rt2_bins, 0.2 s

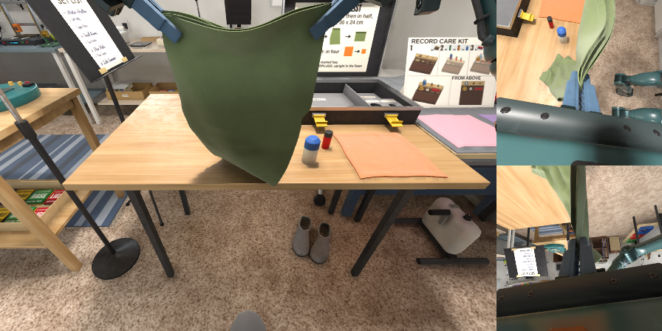R 535 -114 1145, 7 71 -70, -99 -1 -11, 4. L 535 123 1140, 8 -71 -70, -99 1 -11, 4. Base. Head 0 38. Camera 116 0 1187, 79 0 -62, 0 -100 0

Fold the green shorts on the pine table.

0 116 128 151 128 135 128 255 117 128 151 128 137 128 255 128 128 128 128 128
